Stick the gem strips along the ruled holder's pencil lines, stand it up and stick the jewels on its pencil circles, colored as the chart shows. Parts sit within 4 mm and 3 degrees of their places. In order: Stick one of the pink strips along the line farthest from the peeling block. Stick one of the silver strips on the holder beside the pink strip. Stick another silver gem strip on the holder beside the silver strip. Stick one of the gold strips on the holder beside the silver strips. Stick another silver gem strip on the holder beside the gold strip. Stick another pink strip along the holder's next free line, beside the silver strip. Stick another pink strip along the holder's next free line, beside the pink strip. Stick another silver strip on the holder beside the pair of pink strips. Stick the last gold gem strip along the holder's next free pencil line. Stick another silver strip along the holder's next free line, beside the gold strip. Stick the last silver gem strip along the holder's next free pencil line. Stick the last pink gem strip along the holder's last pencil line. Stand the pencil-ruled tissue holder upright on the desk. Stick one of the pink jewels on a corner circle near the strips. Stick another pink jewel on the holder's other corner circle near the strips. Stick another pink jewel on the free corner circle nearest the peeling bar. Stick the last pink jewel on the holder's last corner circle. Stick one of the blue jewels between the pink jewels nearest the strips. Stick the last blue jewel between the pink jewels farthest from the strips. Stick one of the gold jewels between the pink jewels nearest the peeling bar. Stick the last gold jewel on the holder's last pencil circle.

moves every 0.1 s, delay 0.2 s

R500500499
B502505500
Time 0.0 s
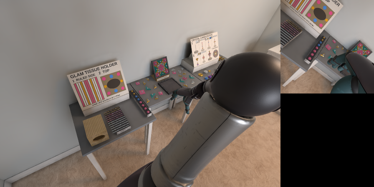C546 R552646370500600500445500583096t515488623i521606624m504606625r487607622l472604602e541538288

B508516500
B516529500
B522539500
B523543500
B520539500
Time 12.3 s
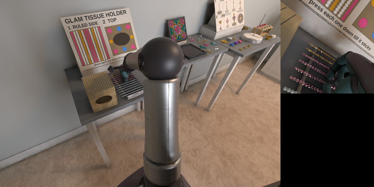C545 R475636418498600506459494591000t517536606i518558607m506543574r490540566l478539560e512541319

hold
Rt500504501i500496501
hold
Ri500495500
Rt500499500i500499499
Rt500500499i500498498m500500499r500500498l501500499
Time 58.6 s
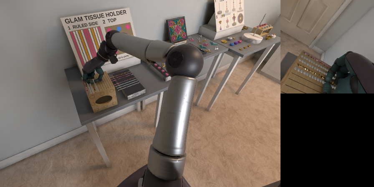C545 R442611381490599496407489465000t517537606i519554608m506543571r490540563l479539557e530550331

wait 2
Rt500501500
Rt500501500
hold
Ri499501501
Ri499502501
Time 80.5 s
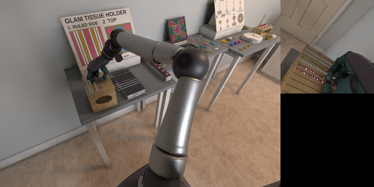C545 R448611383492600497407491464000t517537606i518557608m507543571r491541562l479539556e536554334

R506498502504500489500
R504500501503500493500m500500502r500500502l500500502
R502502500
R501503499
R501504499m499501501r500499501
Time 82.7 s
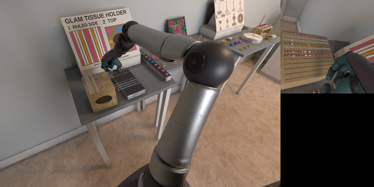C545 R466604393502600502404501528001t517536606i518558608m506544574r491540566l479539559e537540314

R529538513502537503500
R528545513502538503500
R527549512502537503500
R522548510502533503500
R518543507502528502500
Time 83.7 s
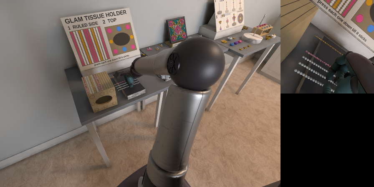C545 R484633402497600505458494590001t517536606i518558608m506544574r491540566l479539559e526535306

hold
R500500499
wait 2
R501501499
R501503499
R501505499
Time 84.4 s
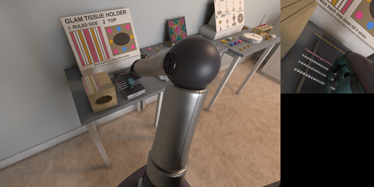C545 R484635402497600505459494591001t517536606i518558608m506544574r491540566l479539559e525535307

R501505499
R500504499
R500504499
hold
hold
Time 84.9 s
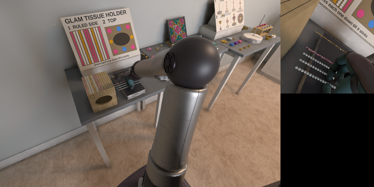C545 R484636402497600506459494591001t517536606i518558608m506544574r491540566l479539559e525536308

hold
Rt500504500i500495500
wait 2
Rt500503500i500501500
Rt500500499i500499499
Ri500498499m500500498r499500498l500500499
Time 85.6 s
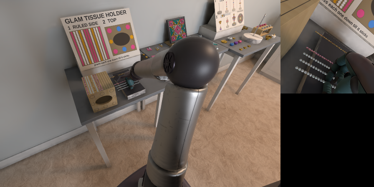C545 R484637402497600506459494591000t517539606i519556608m506544574r491540566l479539559e525536308

Rl500500498
R501499498m500500497r500500498
R501497498r500501498
R501495499l501500499
R501490500500497500500
R501483500500492500500m500500499
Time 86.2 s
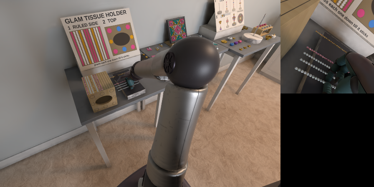C545 R484637402497600505459494591000t517538606i519555608m506544571r490540563l478539557e525536308

R501473500500484501500
R500462499500475501500
R497454498501468501500
R494450496501464502500
R490450494501462502500
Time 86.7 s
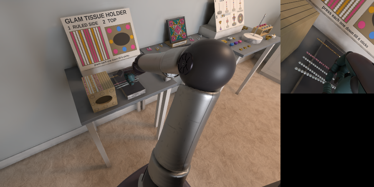C545 R484628402497600504443494582000t517538606i519555608m506544570r490541563l479539557e532536307

R486452492501461502500
R481456489501461502500
R476461487500462502500e518520527
R470468484500462502500
R464476481500462501500
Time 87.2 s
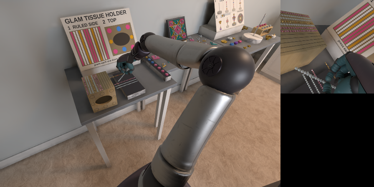C545 R478609399493600503410492544000t517538606i519555608m506544570r490541563l479539557e544541310

R459486478500462501500
R454497475500462501500
R454507475500465501500
R457516477500469501500
R465519481500475501500
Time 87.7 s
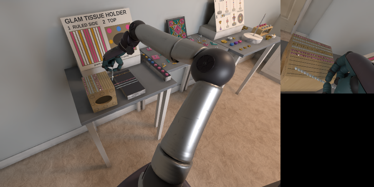C545 R463603392491600499401491493000t517538606i519555608m506544570r490541563l479539557e546549323

R474518485500482501500
R483514490500488501500
R491508494
hold
hold
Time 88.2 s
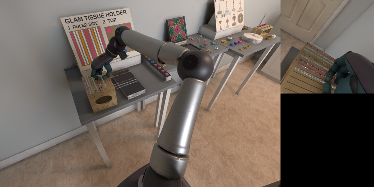C545 R451609385490599497407490465000t517538606i519555608m506544570r490541563l479539557e540556334

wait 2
R498500498
R497502498500501500500
R497503498
R498504498
hold
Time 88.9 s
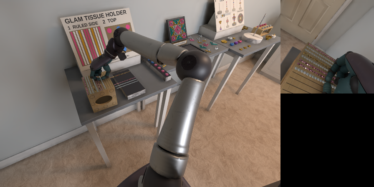C545 R450610385490599496407489464000t517538606i519555608m506544570r490541563l479539557e539557335

R500502499
R500501499
hold
hold
hold
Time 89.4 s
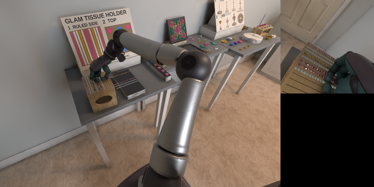C545 R450611384490599496407490465000t517538606i519555608m506544570r490541563l479539557e539557336

hold
hold
Rt500499500i500501500
Rt500498500i500502500
hold
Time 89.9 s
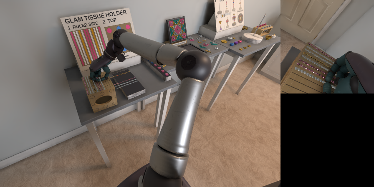C545 R450611384490599496407489465000t517537606i519554607m506544570r490541563l479539557e539557336

Rt500499500
Rt500501500
Rt500501500
Ri499501501
hold
Ri499502501
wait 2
R501498499501500499500
R502496500501500497500
R504494501503500493500
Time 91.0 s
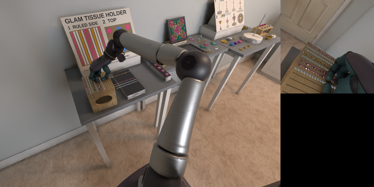C545 R450611384490599496407489465000t517537606i519557607m506544570r490541563l479539557e539557336

R506494502505500488500i500501500m500500501r500500501l500500501
R507496502505499487500t500499500m500500502r500500502l500500502
R506498501504499489500
R504500500m500500502r500500502
R502502500m500500502l500500501
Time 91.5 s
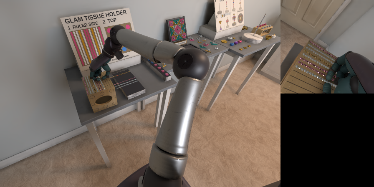C545 R451610385500600500407500464000t517536606i518558608m506544571r490541564l479539558e536554334

R501504499501500498500t500500501
R501505499m500500502
Rm500500501
hold
R501502499
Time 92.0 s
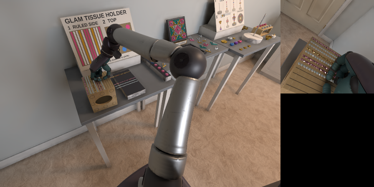C545 R453611386506600502407507464000t517536606i518558607m506544574r490541566l478539559e534553333

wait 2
R501498499t500501499i500499500
R501493500500501500500t500504498i500497499m500500497r500500498l501500498
R504488504500506501500t501504498r500500497
R506483510501512502500m500500497l501500497
R511480519501521502500t500497501i500502501m500500502r500500502l500500502
R514480527501529503500r500500502l500500502
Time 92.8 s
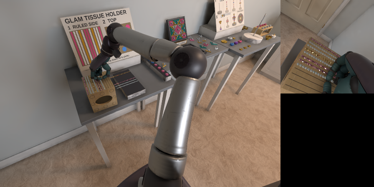C545 R453609386506600502406507467000t518539605i519556606m506544571r490541564l479539558e534553333

R516484532501534503500
R517490535502537503500t500499501r500500501
R518499537502538503500m500500501
R517507538502538504500
R516515538502538504500
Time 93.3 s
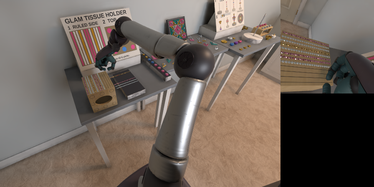C545 R458603398504600502400504507000t518536606i519558607m506544574r490541566l479539559e535548327

R515523539502537504500
R513531539502537503500
R512538539502537503500
R511545538502538503500
R510549537503537503500
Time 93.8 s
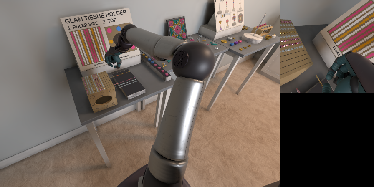C545 R464611414500600502417499555000t518536607i519558607m506543574r490540566l479539559e533545324

R508548532503533503500
R507543527502528502500
R505534519502521502500
R503525514501515501500
R501515507501509500500
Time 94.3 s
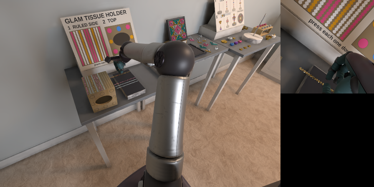C545 R467629427497600504450495587000t518536607i519558607m506543574r490540566l479539559e522547328

hold
hold
hold
R501500500
hold
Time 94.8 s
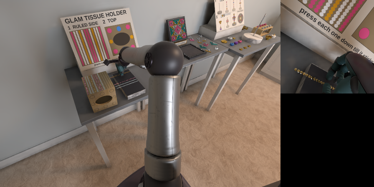C545 R468634430497600505460494591000t518536607i519558607m506543574r490540566l479539559e516548330

hold
R501502499
R501504499
R501505499
R501505499
R501504499
R501504499
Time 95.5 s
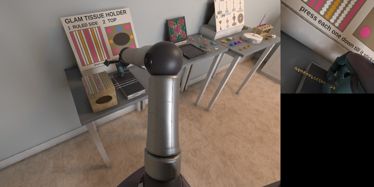C545 R468635430498600505460494591000t518536607i519558607m506543574r490540566l479539559e516548330

hold
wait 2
R500501500t500504500i500496500
Ri500496501
Ri500496500
Rt500503500i500501500
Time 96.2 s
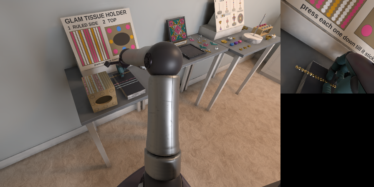C545 R468637430498600505460494591000t518537606i519558607m506543574r490540566l479539559e516548331

Rt500500499i500499499m500500499
Rm500500498r500500498l500500499
Rm500500497l500500498
R501499499r500500497
R501497498
R501495498
R502490497500497500500m500500499l500500499
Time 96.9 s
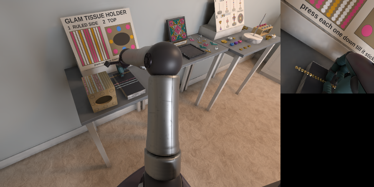C545 R468637430498600505459494591000t518539605i519556607m506544572r490540563l479539557e516549331

R504483495501492501500e523499498
R507473490501483501500
R510463484500474501500
R510454479500468501500
R509450475501464501500
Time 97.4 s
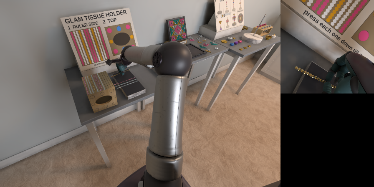C545 R469631428497600505450494586000t518538606i519555607m506544571r490540563l478539557e522548330

R505450471501462502500
R501452468501461502500
R496456465500461502500
R491460462500461502500
R486467459500461502500
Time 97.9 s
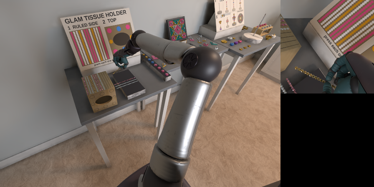C545 R471613418494600504416492553000t518538606i519555607m506544571r490540563l478539557e540550327

R481474456500462502500
R475485454500462502500
R470496452500462501500
R469506453500464501500
R470515458500468501500
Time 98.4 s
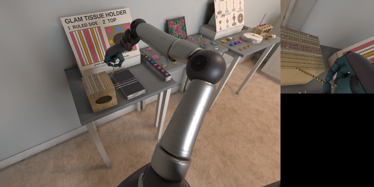C545 R464603402490600501401490504000t518538606i519555607m506544571r490540563l478539557e545553329

R475518466499475501500
R481518475499481501500
R488513484500488500500
R494508491500493500500
hold
